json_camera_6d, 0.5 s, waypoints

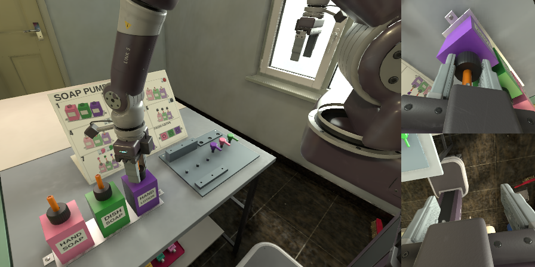R 372 -288 748, -4 83 56, 73 -35 58, 94. L -169 104 546, -4 83 55, -13 54 -83, 38. Base. Camera 519, 5 -83 -55
{"right": {"position": [0.372, -0.288, 0.748], "rotation": [-0.681, -0.431, 0.592, 0.731, -0.354, 0.584], "gripper": 0.094}, "left": {"position": [-0.169, 0.104, 0.546], "rotation": [0.990, 0.110, -0.085, -0.132, 0.543, -0.829], "gripper": 0.038}, "base": [0.000, 0.000, 0.000]}

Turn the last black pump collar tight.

{"right": {"position": [0.372, -0.288, 0.748], "rotation": [-0.682, -0.429, 0.592, 0.730, -0.352, 0.585], "gripper": 0.094}, "left": {"position": [-0.169, 0.104, 0.546], "rotation": [0.767, -0.327, 0.553, 0.641, 0.449, -0.623], "gripper": 0.053}, "base": [0.000, 0.000, 0.000]}
